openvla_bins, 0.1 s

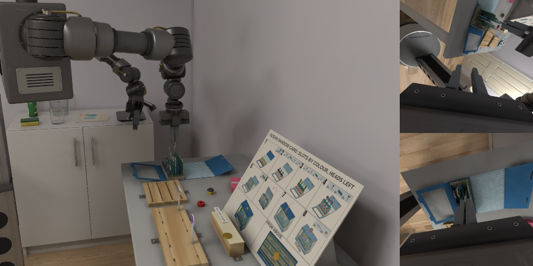R -101 31 1510, -2 95 30, 96 -7 26, 2. L -275 -36 1640, 9 78 -62, 33 -61 -72, 24. Base. Camera 602, 1 -95 -30

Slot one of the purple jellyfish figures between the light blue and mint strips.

128 130 129 128 128 128 0 128 128 128 128 128 128 56 128 128 128
